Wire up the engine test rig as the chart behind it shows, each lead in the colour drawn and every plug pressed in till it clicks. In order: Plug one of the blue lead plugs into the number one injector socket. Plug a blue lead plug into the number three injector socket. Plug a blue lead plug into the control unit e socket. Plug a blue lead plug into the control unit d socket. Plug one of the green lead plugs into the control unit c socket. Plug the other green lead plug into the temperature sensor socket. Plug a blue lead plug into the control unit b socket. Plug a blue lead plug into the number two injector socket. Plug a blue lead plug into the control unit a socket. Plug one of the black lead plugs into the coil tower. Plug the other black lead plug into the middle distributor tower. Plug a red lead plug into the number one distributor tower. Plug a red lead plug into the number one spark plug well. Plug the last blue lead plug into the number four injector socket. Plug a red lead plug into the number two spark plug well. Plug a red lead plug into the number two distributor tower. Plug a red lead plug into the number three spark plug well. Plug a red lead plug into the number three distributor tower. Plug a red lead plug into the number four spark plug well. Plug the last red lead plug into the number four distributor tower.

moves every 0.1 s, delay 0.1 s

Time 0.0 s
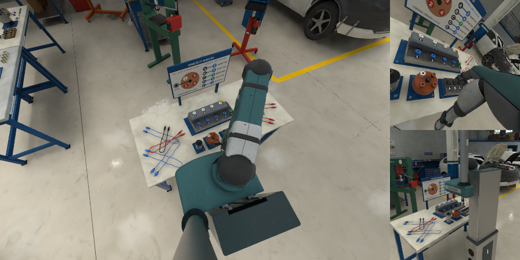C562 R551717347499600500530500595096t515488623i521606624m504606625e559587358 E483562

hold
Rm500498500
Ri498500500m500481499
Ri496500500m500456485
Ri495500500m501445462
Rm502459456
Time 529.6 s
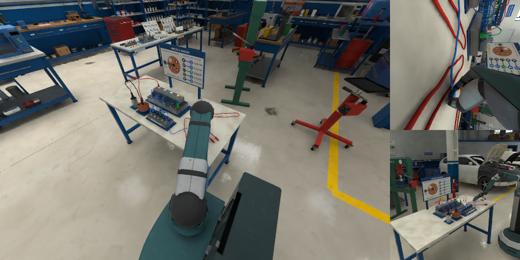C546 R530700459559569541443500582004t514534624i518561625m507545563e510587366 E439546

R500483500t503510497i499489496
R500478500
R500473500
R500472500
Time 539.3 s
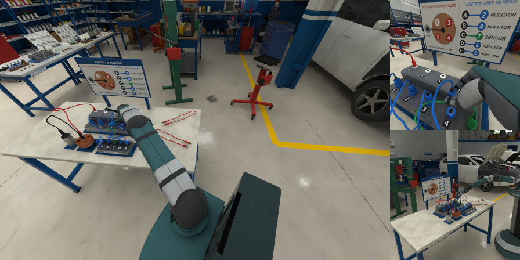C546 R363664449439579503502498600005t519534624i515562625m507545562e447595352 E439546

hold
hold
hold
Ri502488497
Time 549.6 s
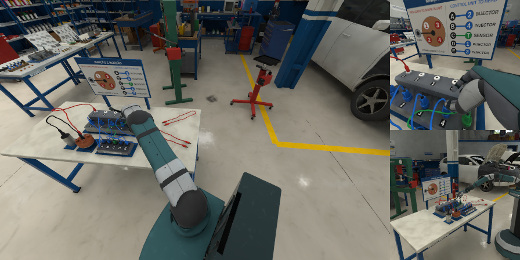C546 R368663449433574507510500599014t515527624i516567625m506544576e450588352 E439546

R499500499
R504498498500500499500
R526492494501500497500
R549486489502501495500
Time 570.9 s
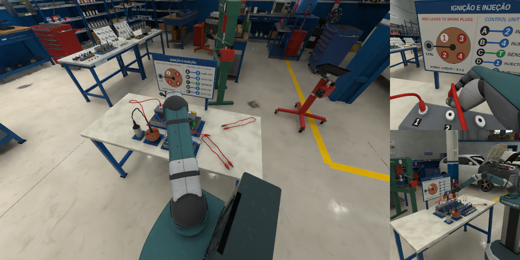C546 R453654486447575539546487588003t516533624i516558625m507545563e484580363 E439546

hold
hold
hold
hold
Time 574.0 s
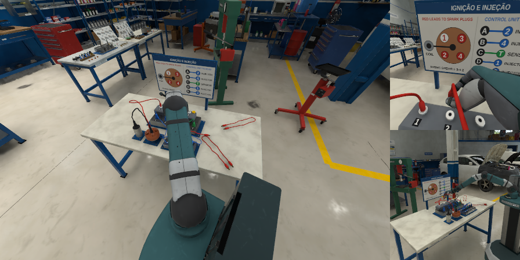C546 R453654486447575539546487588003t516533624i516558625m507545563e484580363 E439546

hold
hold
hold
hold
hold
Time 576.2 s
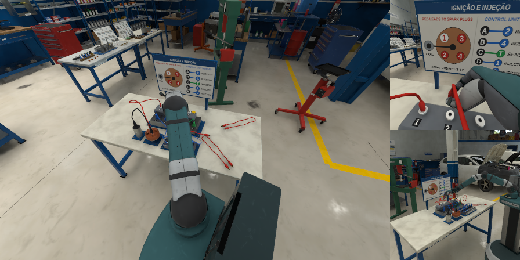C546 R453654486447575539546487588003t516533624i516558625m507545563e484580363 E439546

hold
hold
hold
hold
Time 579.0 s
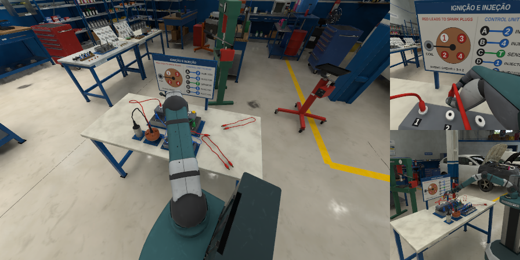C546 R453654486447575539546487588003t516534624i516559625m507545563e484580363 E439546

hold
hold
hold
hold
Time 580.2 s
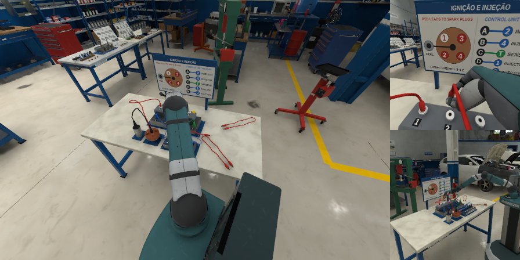C546 R453654486447575539546487588003t516534624i516558625m507545563e484580363 E439546

hold
hold
hold
hold
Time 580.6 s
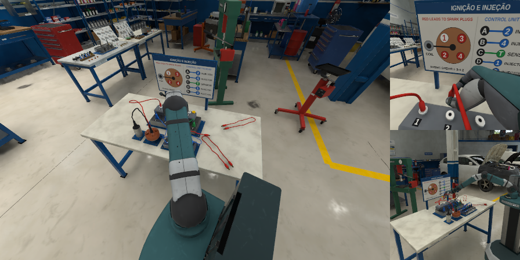C546 R453654486447575539546487588003t516534624i516558625m507545563e484580363 E439546

hold
hold
hold
hold
hold
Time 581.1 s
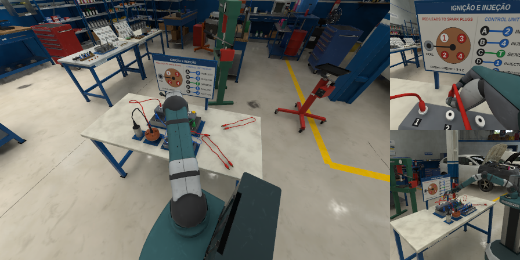C546 R453654486447575539546487588003t516534624i516558625m507545563e484580363 E439546

hold
hold
hold
hold
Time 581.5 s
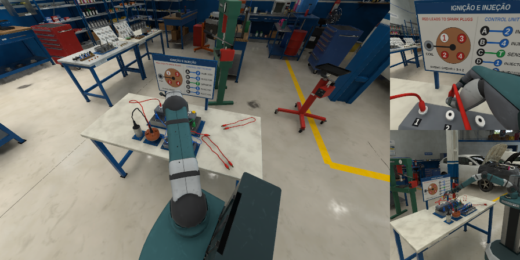C546 R453654486447575539546487588003t516534624i516558625m507545563e484580363 E439546

hold
hold
hold
hold
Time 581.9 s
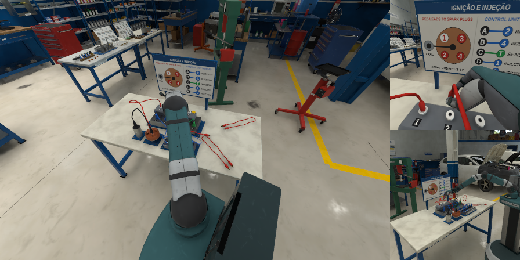C546 R453654486447575539546487588003t516534624i516558625m507545563e484580363 E439546

hold
hold
hold
hold
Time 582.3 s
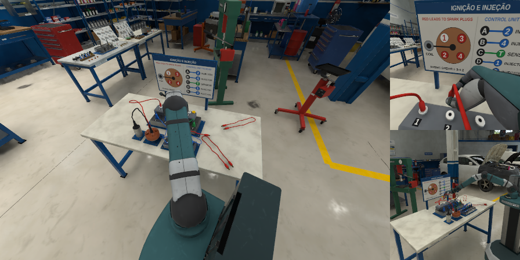C546 R453654486447575539546487588003t516534624i516558625m507545563e484580363 E439546

R499498501495499498500
R498496502491498496500
R497495503489498495500
R498497502490498495500
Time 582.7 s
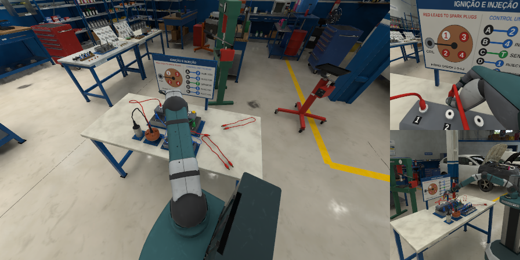C546 R452654487449580532544492590003t516534624i516558625m507545563e484580363 E439546

R499498501493498497500
R500498500
hold
hold
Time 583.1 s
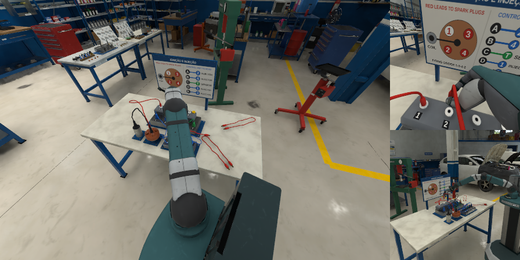C546 R452653487451584524542498591003t516534624i516558625m507545563e483583364 E439546

R500500500500500500500
hold
hold
hold
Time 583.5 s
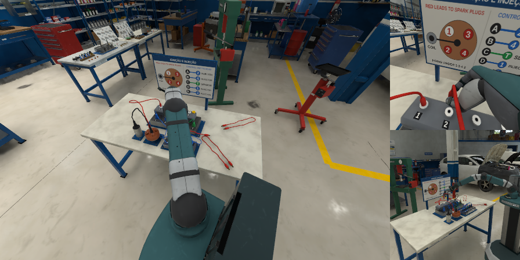C546 R452653487451584524542498591003t516534624i516559625m507545563e483583364 E439546

hold
hold
hold
hold
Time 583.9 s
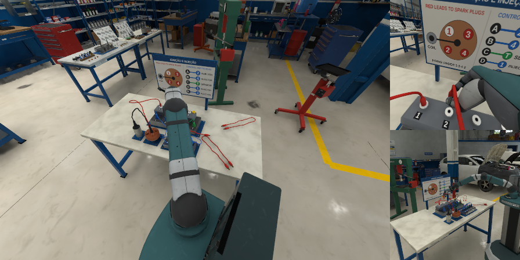C546 R452653487451584525542498591003t516534624i516559625m507545563e483583364 E439546

hold
Rt501515495i503484494
hold
hold
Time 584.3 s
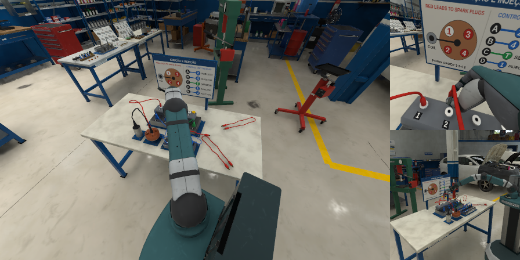C546 R452653487451584525542498591003t515534624i516558625m507545563e483583364 E439546

hold
hold
hold
hold
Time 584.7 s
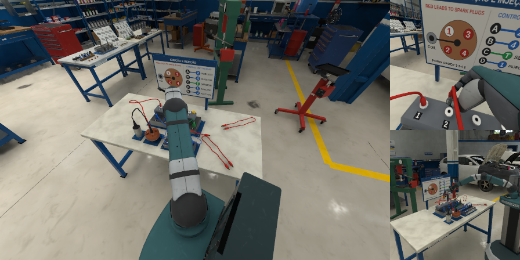C546 R452653487451584525542498591003t514534623i516558625m507545563e483583364 E439546

hold
hold
hold
hold
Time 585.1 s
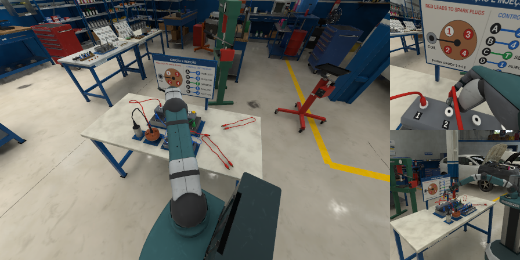C546 R452653487451584525542498591003t514534623i516558625m507545563e483583364 E439546

Rt504515495
hold
hold
hold
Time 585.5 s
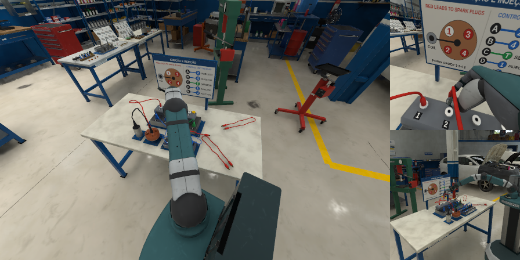C546 R452653487451584525542498591003t515534624i516558625m507545563e483583364 E439546

hold
hold
hold
hold
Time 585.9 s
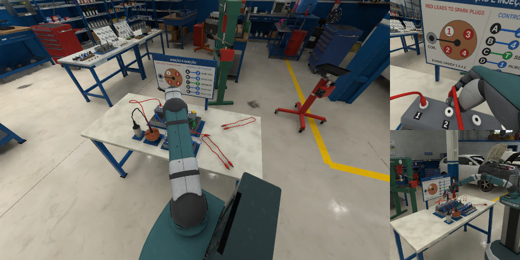C546 R452653487451584525542498591003t515534624i516558625m507545563e483583364 E439546

hold
hold
hold
hold
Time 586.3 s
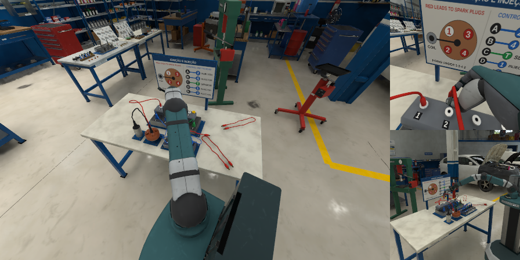C546 R452653487451584525542498591003t515534624i516558625m507545563e483583364 E439546

hold
hold
hold
hold
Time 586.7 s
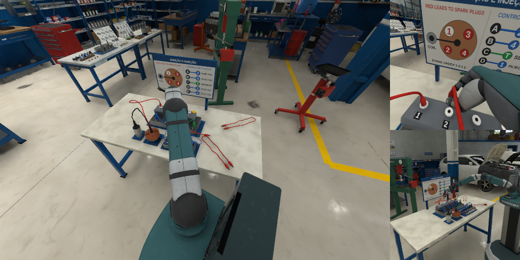C546 R452653487451584525542498591003t515534624i516558625m507545563e483583364 E439546

hold
hold
hold
hold
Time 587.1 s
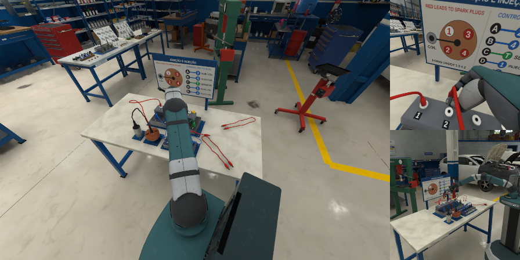C546 R452653487451584525542498591003t515534624i516558625m507545563e483583364 E439546

hold
Rt504515495i502485494
hold
hold
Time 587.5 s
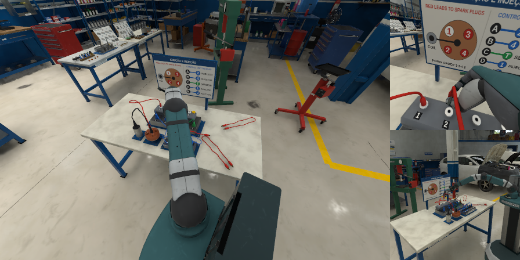C546 R452653487451584525542498591003t516533624i516558625m507545563e483583364 E439546

hold
hold
hold
hold
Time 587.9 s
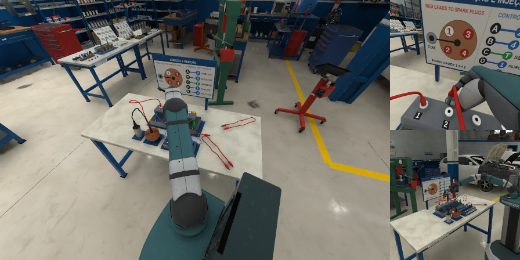C546 R452653487451584525542498591003t517533624i516558625m507545563e483583364 E439546

hold
hold
hold
Rt501516495
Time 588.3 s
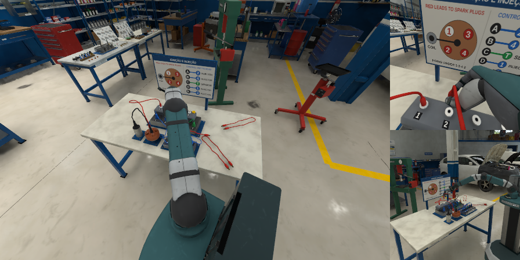C546 R452653487451584525542498591003t518533624i516558625m507545563e483583364 E439546

hold
hold
Rt500516495i503484494
hold
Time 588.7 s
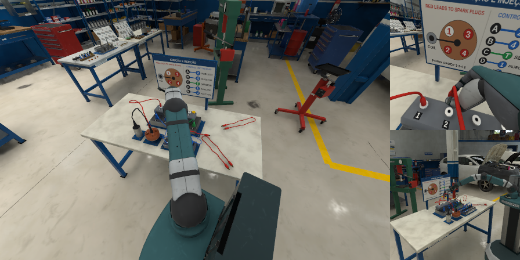C546 R452653487451584525542498591003t517533624i516558625m507545563e483583364 E439546

hold
hold
hold
hold
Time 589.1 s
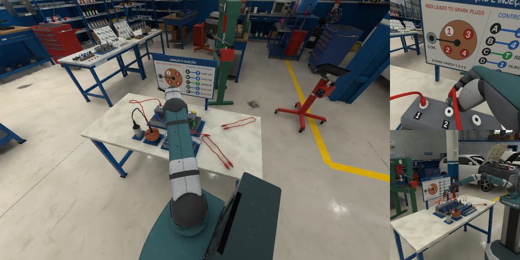C546 R452653487451584525542498591003t515533624i517558625m507545563e483583364 E439546

hold
hold
hold
hold
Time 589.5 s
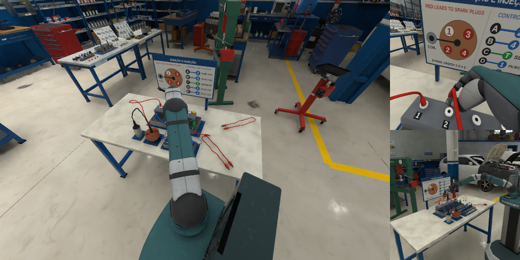C546 R452653487451584525542498591003t515533624i517558625m507545563e483583364 E439546

hold
hold
hold
hold
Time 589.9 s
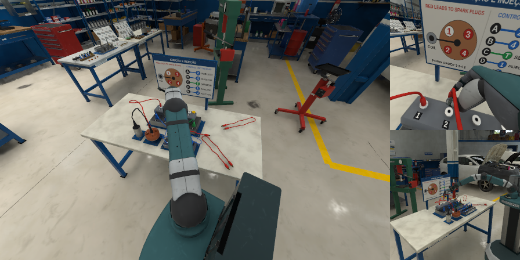C546 R452653487451584525542498591003t514533624i517558625m507545563e483583364 E439546

hold
hold
hold
hold
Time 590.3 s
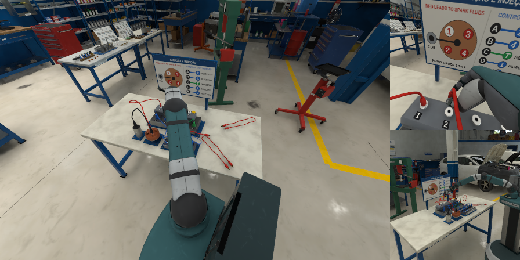C546 R452653487451584525542498591003t514533624i517558625m507545563e483583364 E439546

hold
hold
hold
hold
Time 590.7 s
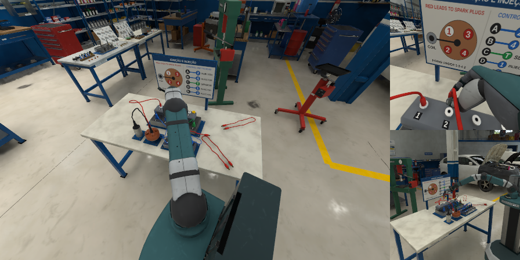C546 R452653487451584525542498591003t514533624i517558625m507545563e483583364 E439546

hold
hold
hold
hold
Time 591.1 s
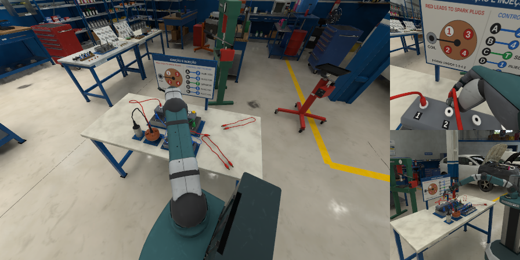C546 R452653487451584525542498591003t514533624i517558625m507545563e483583364 E439546

hold
hold
hold
hold
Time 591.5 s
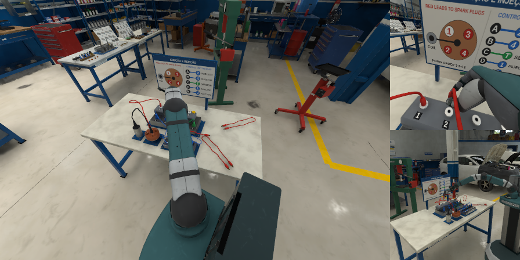C546 R452653487451584525542498591003t514533624i517558625m507545563e483583364 E439546

hold
hold
hold
hold
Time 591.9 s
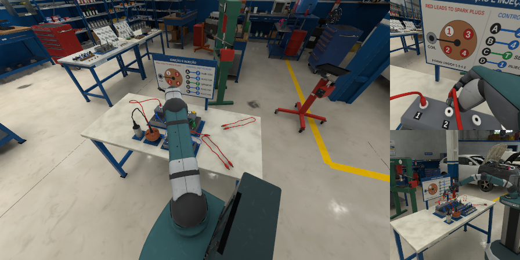C546 R452653487451584525542498591003t514533624i517558625m507545563e483583364 E439546

hold
hold
hold
hold
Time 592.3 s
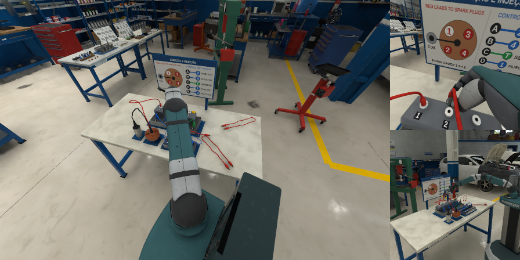C546 R452653487451584525542498591003t514533624i517558625m507545563e483583364 E439546

hold
hold
hold
hold
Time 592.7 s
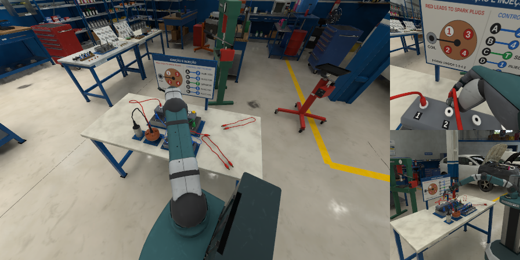C546 R452653487451584525542498591003t514533624i517558625m507545563e483583364 E439546

hold
hold
hold
hold
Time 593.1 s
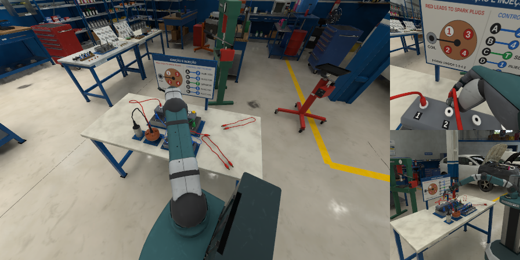C546 R452653487451584525542498591003t514533624i517558625m507545563e483583364 E439546

hold
hold
hold
hold
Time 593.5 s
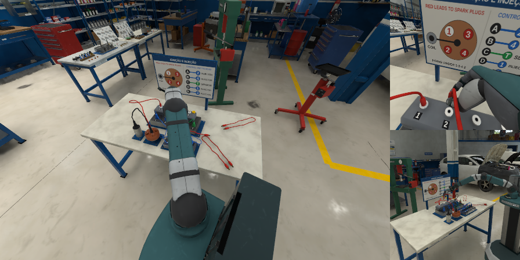C546 R452653487451584525542498591003t514533624i517558625m507545563e483583364 E439546

hold
hold
hold
hold
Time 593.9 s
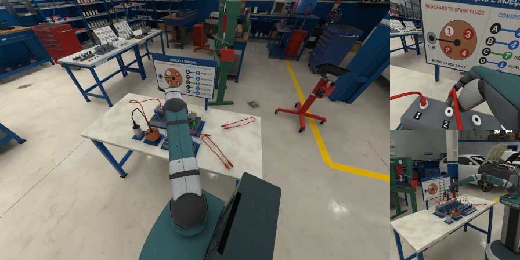C546 R452653487451584525542498591003t514533624i517558625m507545563e483583364 E439546

hold
hold
hold
hold
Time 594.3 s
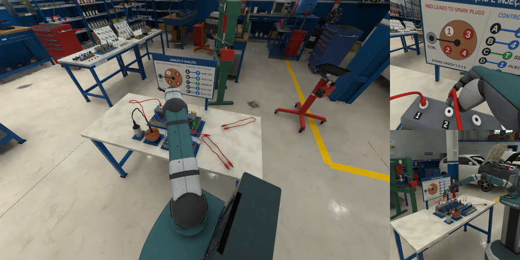C546 R452653487451584525542498591003t514533624i517558625m507545563e483583364 E439546

hold
hold
hold
hold
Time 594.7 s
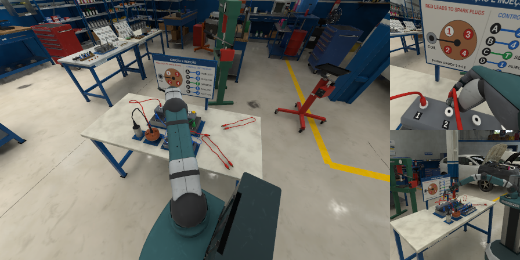C546 R452653487451584525542498591003t514533624i517558625m507545563e483583364 E439546

hold
hold
hold
hold
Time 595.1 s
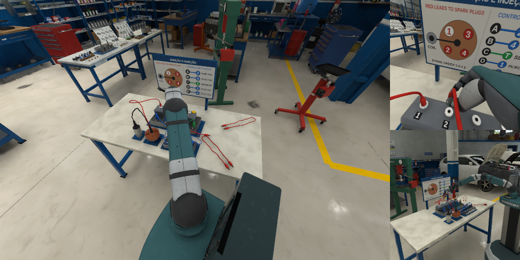C546 R452653487451584525542498591003t514533624i517558625m507545563e483583364 E439546

hold
hold
hold
hold
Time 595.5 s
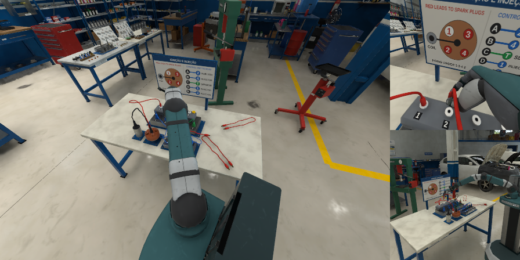C546 R452653487451584525542498591003t514533624i517558625m507545563e483583364 E439546

hold
hold
hold
hold
